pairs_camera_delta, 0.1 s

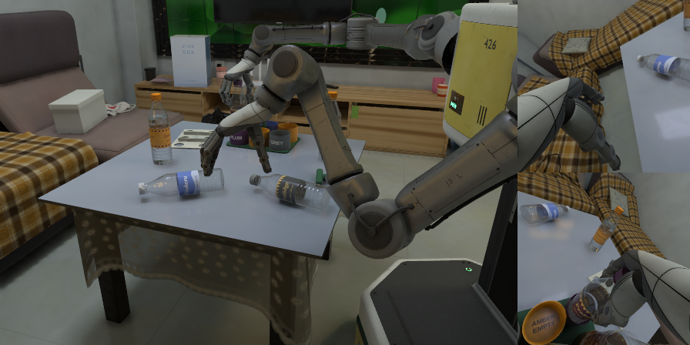R -74 -257 1482, 2 92 38, -92 17 -37, 54, tips 13 14 134, 25 84 135, 7 85 135, -11 80 131. L -43 -13 869, 0 92 40, 100 -1 2, 104, tips 9 10 133, 25 -112 135, 6 -113 135, -11 -113 131. Base. Camera 1022, 0 -92 -40

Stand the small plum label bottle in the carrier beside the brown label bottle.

R: position x=+0 y=+2 z=+1 rotation rx=+0.1 ry=+0.0 rz=+0.0 grip=-15 thumb thumb_x=-1 thumb_y=+17 thumb_z=-2 index index_x=-1 index_y=-10 index_z=-1 middle middle_x=+0 middle_y=-5 middle_z=-1 ring ring_x=+0 ring_y=+0 ring_z=+0 | L: position x=+0 y=+0 z=+0 rotation rx=+0.1 ry=+0.0 rz=+0.0 | base forward=+0 left=+0 turn_left=+0.0
